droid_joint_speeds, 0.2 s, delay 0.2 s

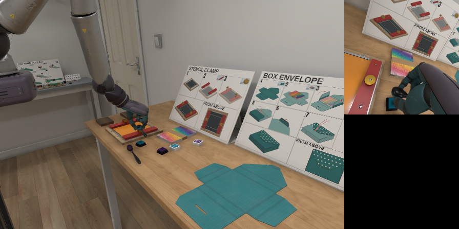R joints 42 63 23 120 0 -33 -18, 478 -85 79, 5 17 -98, 96 -27 0, 7, tips 15 30 123, 15 61 125, 6 45 63, -10 43 56, -22 42 51. Torso joints 832. Base. Camera 119 -914 419, 50 80 -32, 83 -55 -8

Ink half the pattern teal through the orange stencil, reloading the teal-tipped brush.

[-1.06, -0.03, -0.11, -0.33, 1.57, -0.11, -0.42, 1.00, 0.000, 0.000, 0.000, 0.000, 0.000, 0.000, 0.000, 0.000, 0.000, 0.000, 0.000, 0.000, 0.000, 0.000, 0.000, 0.000, 0.000, 0.000, 0.00]
